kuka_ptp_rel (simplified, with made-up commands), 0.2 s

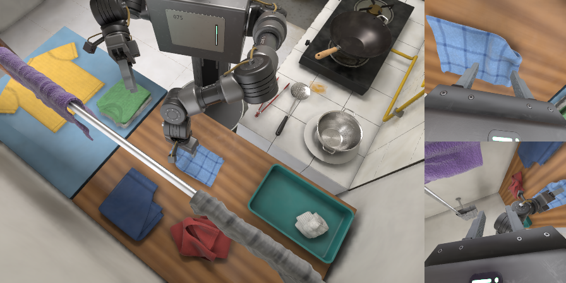R joints 153 30 -111 131 -47 -15 80, 502 -80 1173, 79 44 -42, -37 -20 -91, 45. L joints 113 2 -116 89 -66 23 -20, 536 41 840, 0 0 -100, -29 -96 0, 70. Torso joints 576. Base. Camera 841 224 1751, -37 -9 -93, -22 98 -1

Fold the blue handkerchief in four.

L: PTP_REL {A1 0.18, A2 3.96, A3 -1.27, A4 1.32, A5 0.10, A6 -0.53, A7 -3.00}
